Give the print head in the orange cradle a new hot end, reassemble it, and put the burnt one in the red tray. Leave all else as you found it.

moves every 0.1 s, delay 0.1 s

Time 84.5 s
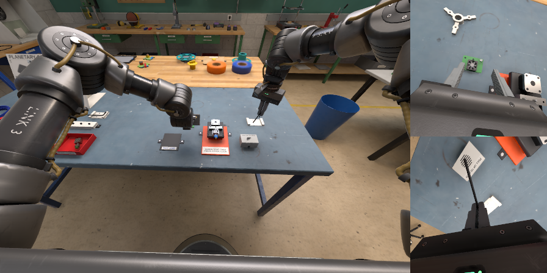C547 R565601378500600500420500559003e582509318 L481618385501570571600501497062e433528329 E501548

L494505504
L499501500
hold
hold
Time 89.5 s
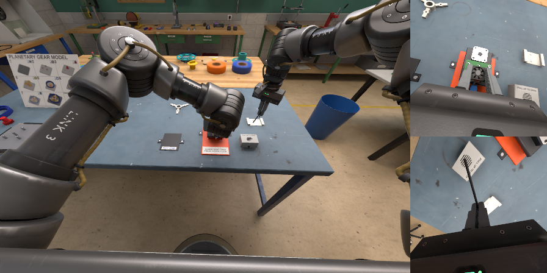C547 R565601378500600500420500559003e582509318 L514611368502570572600500497029e464528325 E501548

L500504500
L500504500
L500503500
L500502500
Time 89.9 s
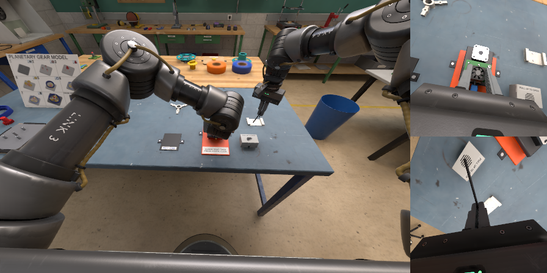C547 R565601378500600500420500559003e582509318 L514613369502570572600500497029e464529325 E501548

hold
L500501499
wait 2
L500501500499500500513
hold
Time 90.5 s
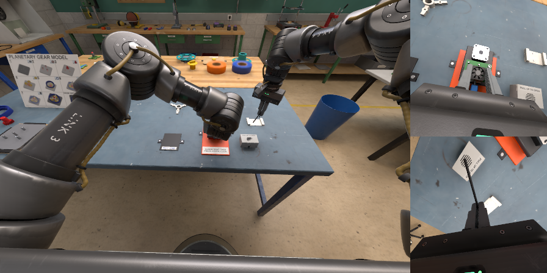C547 R565601378500600500420500559003e582509318 L514613369502569572600500498029e464529325 E501548

hold
hold
hold
hold
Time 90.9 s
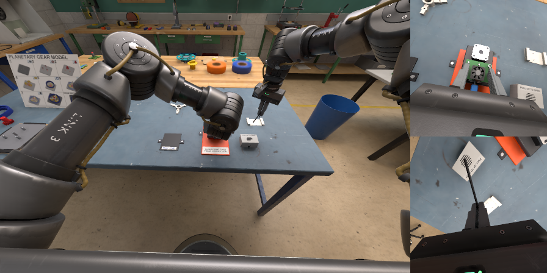C547 R565601378500600500420500559003e582509318 L514613369502570571600500498042e464530325 E501548

L499493497
L498486494501501500500
L494481492503507499500
L489482493504513497500
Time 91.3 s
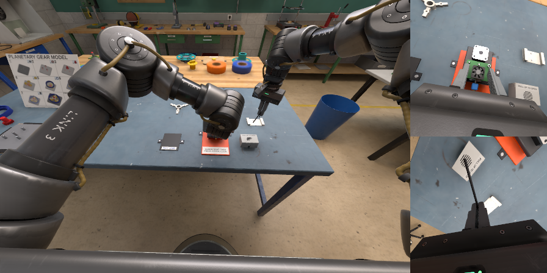C547 R565601378500600500420500559003e582509317 L514610367503569572600500496042e463528325 E501548

L482489496506519495500
R497499500 L478497499508523494500e426505511
R492500499 L478502500508524494500e415515508
R487500498 L479502499508523495500e408526502
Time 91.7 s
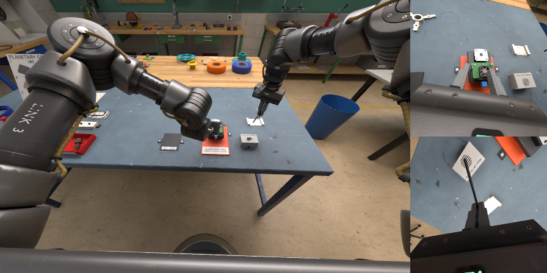C547 R565601378500600500420500559003e582509318 L507606366528561574595495468042e443525328 E501548

R478499496 L480501499507522495500
R468498494 L480500499507522495500
R459498493 L479499499508522494500
R450498492 L477499499509524493500
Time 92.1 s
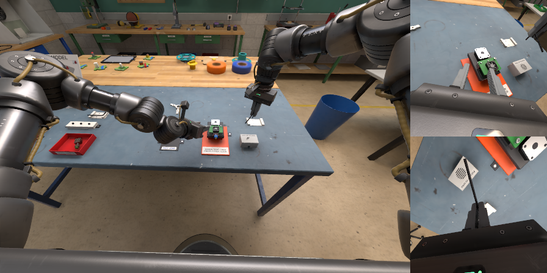C547 R555601377500600500420500559003e578508318 L499607365553552567580494441042e407537326 E501548

R446499492 L476499499510525493500
R444499491 L477499498510525494500
R446501491 L479500497509522494500e467515478
R454508493 L485500498506517495500
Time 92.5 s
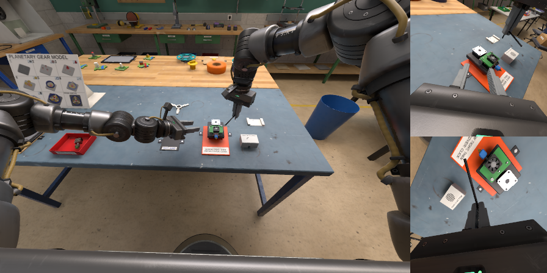C547 R533600373500600500420500559003e566508319 L490606364577539551556498417042e383551315 E501548

R467515495 L491500498504511497500
R481518498 L497500499
R491515500
R498509500
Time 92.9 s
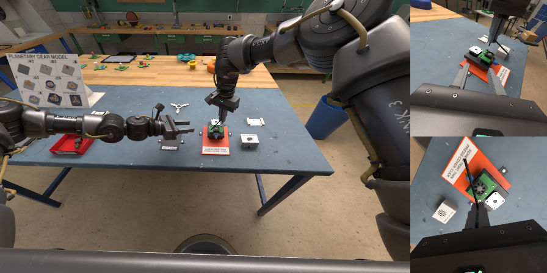C547 R520606371500600500420500559003e556512320 L486606363584534542545500410042e377553310 E501548

L500500500
R500500499
hold
R500499500
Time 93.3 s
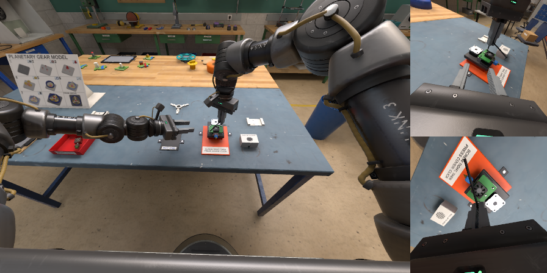C547 R520607371500600500420500559003e555514321 L486606364584534542545500411042e377553310 E501548

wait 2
R501501500
hold
R501502500
R500502500
